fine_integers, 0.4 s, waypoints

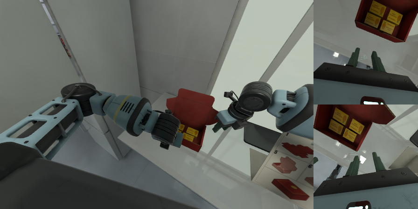R 470 -187 206, 16 7 -98, 47 -88 1, 39. L 386 33 148, 38 -4 -93, -12 -99 0, 36. Base. Head 14 40. Camera 118 21 595, 74 18 -65, 24 -97 0
46953,-18682,20584,-30042,-7497,-2693,3944,38627,3257,14823,30589,-1780,6002,3584,0,0,0,2453,7050

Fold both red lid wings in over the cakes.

46940,-18716,20567,-30047,-7477,-2679,3944,38540,3194,14822,30587,-1782,6016,3584,3670,5011,-1632,2469,7047
